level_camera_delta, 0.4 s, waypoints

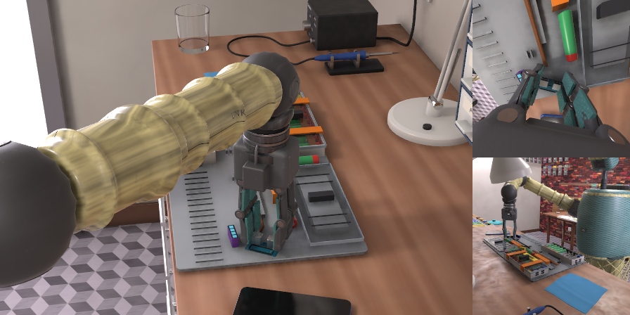R 31 678 936, 0 100 0, 92 0 -39, 37. Camera 713, -1 51 86, 100 2 0

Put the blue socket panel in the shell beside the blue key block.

R499481500500500500491
